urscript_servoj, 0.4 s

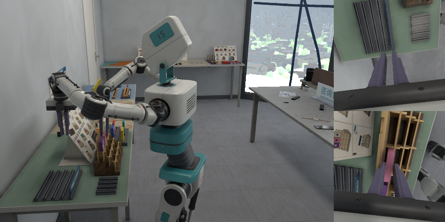R joints 119 -1 -120 86 -58 65 -43, 444 41 191, 5 1 -100, -91 -42 -5, 19. L joints 128 61 -111 93 108 -101 -35, 451 370 322, 1 -1 -100, -91 -42 -1, 14. Torso joints 392. Base. Camera -471 1466 864, 33 -89 -31, -94 -34 0
servoj([2.0848, -0.0134, -2.0976, 1.4963, -1.0065, 1.1258, -0.7483]) # right
rq_move(217) # right
servoj([2.2258, 1.0637, -1.9295, 1.6168, 1.8894, -1.7680, -0.6098]) # left
rq_move(228) # left
set_torso([0.392])
set_base([0.000, 0.000, 0.0000])

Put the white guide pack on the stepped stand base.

servoj([2.1881, 0.0296, -2.0317, 1.4667, -0.9208, 1.2508, -0.8062]) # right
set_base([0.000, 0.000, 0.0001])
